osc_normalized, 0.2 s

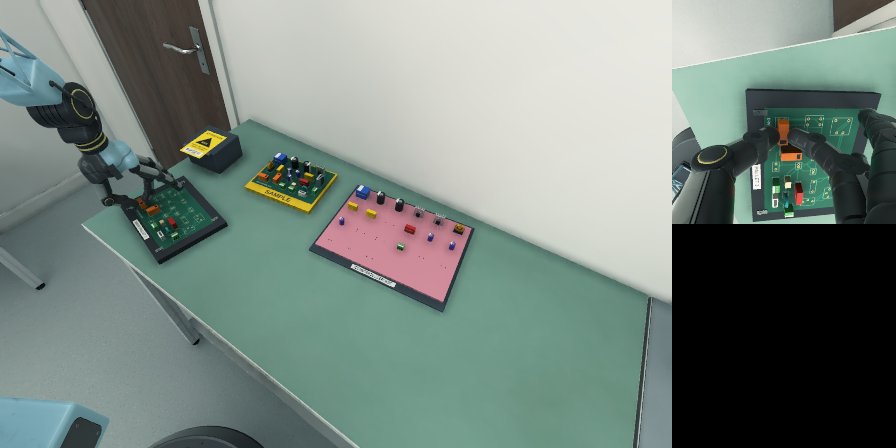R 693 152 49, 9 -7 -99, 71 -69 11, 8, tips 0 -17 175, 30 95 176, 0 14 177, -30 97 176. Camera 96 -399 674, 66 4 -75, 7 -100 1

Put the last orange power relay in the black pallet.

[0.001, 0.001, -0.018, 0.000, 0.000, 0.000, 1.00, 0.000, 0.000, 0.000, 0.000, 0.000, 0.000, 0.000, 0.000, 0.000, 0.000, 0.000, 0.000]
